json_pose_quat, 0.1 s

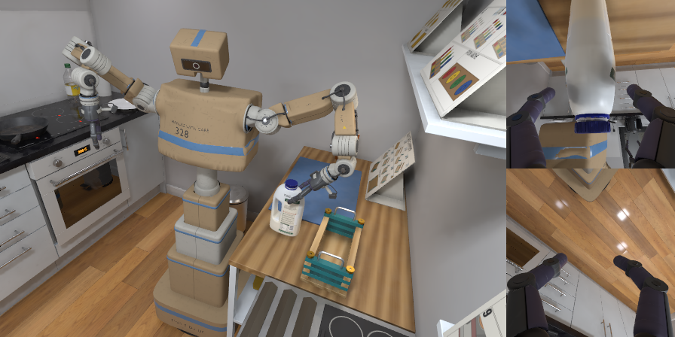R 294 -311 332, 1 0 -100, 80 61 0, 62, tips 0 -40 146, 0 39 147. L 118 446 195, -10 -64 -76, 99 -15 0, 97, tips 0 57 146, 0 -56 147. Base. Camera 1076 544 837, -83 -24 -50, -32 94 7
{"right": {"position": [0.294, -0.311, 0.332], "rotation": [0.003, 0.444, 0.896, 0.000], "gripper": 0.062, "thumb": [0.000, -0.040, 0.146], "index": [0.000, 0.039, 0.147]}, "left": {"position": [0.118, 0.446, 0.195], "rotation": [0.225, 0.710, 0.613, -0.262], "gripper": 0.097, "thumb": [0.000, 0.057, 0.146], "index": [0.000, -0.056, 0.147]}, "base": [0.000, 0.000, 0.000]}

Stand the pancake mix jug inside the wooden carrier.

{"right": {"rotation": [0.004, 0.444, 0.896, 0.000]}, "left": {"position": [0.115, 0.427, 0.172], "rotation": [0.224, 0.710, 0.615, -0.261], "index": [0.000, -0.057, 0.147]}}
